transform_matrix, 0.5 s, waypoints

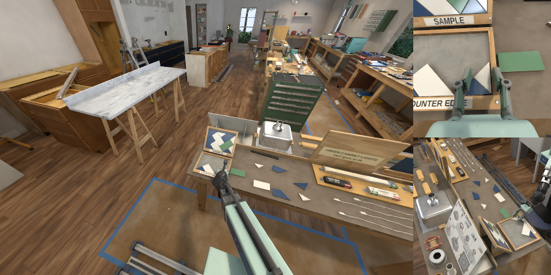R 637 256 837, 77 -1 -64, -1 -100 0, 44. Base. Camera 35 196 1685, 71 23 -66, 31 -95 0
matrix: 0.644 -0.012 0.765 0.637 -0.010 -1.000 -0.007 0.256 0.765 -0.003 -0.644 0.837; gripper: 0.044
base: 0.000 0.000 0.000

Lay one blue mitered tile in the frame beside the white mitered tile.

matrix: 0.624 -0.214 0.751 0.654 -0.165 -0.976 -0.141 0.217 0.764 -0.036 -0.645 0.873; gripper: 0.068
